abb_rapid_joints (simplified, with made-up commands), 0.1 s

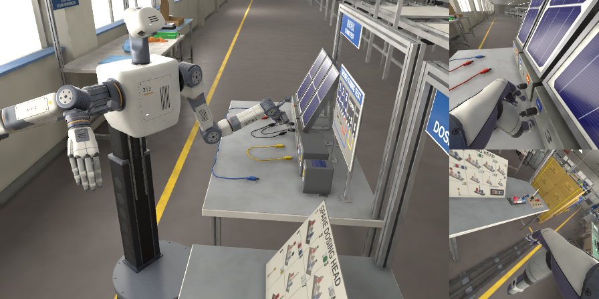R joints 107 104 -83 139 74 -89 57, 363 -422 325, 0 0 -100, 91 -42 0, 96, tips 15 -12 123, 21 106 124, 4 106 125, -13 107 122, -28 104 102. L joints -1 19 60 96 -16 -68 85, 277 774 70, 48 38 -79, 62 -78 0, 30, tips 13 -15 124, 15 -75 126, 7 -44 67, -10 -41 59, -22 -40 53. Torso joints 779. Base. Camera 1236 -849 863, -59 67 -45, 75 66 0
T_ROB_R: MoveAbsJ [107.2,103.7,-83.1,138.8,73.5,-89.2,57.1], v10, fine, tool0;
T_ROB_R: g_MoveTo 96.0;
T_ROB_R: Set_thumb [14.9,-12.0,123.1];
T_ROB_R: Set_index [21.1,105.7,124.2];
T_ROB_R: Set_middle [4.0,106.3,125.3];
T_ROB_R: Set_ring [-12.5,106.7,121.6];
T_ROB_R: Set_little [-28.1,104.4,102.2];
T_ROB_L: MoveAbsJ [-0.7,19.2,59.7,95.8,-15.8,-68.0,84.6], v10, fine, tool0;
T_ROB_L: g_MoveTo 29.8;
T_ROB_L: Set_thumb [13.3,-14.6,123.8];
T_ROB_L: Set_index [15.0,-75.0,125.6];
T_ROB_L: Set_middle [6.7,-43.7,67.2];
T_ROB_L: Set_ring [-9.6,-40.6,59.1];
T_ROB_L: Set_little [-21.8,-39.7,53.4];
Set_torso [779.4];
Set_base [0.0,0.0,0.0];

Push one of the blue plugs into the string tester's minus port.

T_ROB_R: MoveAbsJ [107.2,103.8,-83.1,138.8,73.5,-89.2,57.0], v10, fine, tool0;
T_ROB_L: MoveAbsJ [-2.2,16.4,60.3,104.1,-15.3,-72.8,82.9], v400, fine, tool0;
T_ROB_L: g_MoveTo 27.1;
T_ROB_L: Set_thumb [14.3,-18.5,124.8];
T_ROB_L: Set_index [15.4,-76.4,125.4];
T_ROB_L: Set_middle [6.7,-43.7,73.2];
T_ROB_L: Set_ring [-9.6,-40.6,65.2];
T_ROB_L: Set_little [-20.8,-38.7,59.4];
